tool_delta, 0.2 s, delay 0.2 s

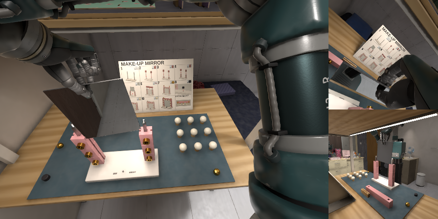R -184 192 257, 14 99 5, -6 -4 100, 0, tips 15 38 124, 24 51 125, 7 53 125, -10 43 56, -22 42 51. Base. Head -17 45. Camera 593, 0 71 71, 100 0 0

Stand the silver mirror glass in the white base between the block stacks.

R501508500t502517493i497490496m499492495r500499500l501499501 B500500500
